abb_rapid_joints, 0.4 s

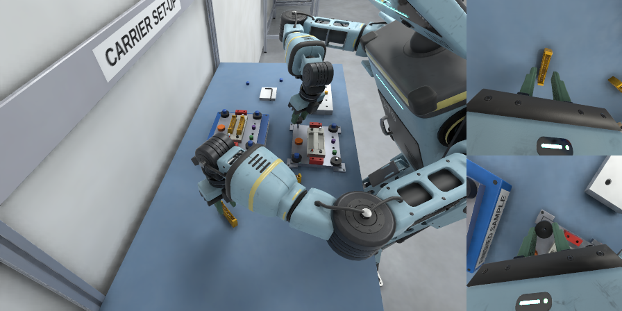R joints 124 34 -96 135 -95 100 -19, 363 -156 60, 14 -24 -96, -87 -50 0, 32. L joints 114 28 -81 70 84 -95 -16, 625 203 57, 0 0 -100, -84 -55 0, 30. Torso joints 384. Base. Camera 553 613 670, 6 -70 -71, -100 0 -9
T_ROB_R: MoveAbsJ [123.7,33.9,-95.9,134.7,-94.7,99.9,-19.3], vmax, fine, tool0;
T_ROB_R: g_MoveTo 32.1;
T_ROB_L: MoveAbsJ [113.7,28.2,-81.0,70.1,83.6,-94.7,-15.5], vmax, fine, tool0;
T_ROB_L: g_MoveTo 30.5;
Set_torso [383.7];
Set_base [0.0,0.0,0.0];

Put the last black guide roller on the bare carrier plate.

T_ROB_R: MoveAbsJ [123.3,33.5,-96.2,135.2,-95.1,99.8,-18.3], vmax, fine, tool0;
T_ROB_R: g_MoveTo 0.0;
T_ROB_L: MoveAbsJ [113.7,28.2,-81.0,70.4,83.5,-94.6,-15.4], vmax, fine, tool0;
Set_base [0.0,0.1,0.0];
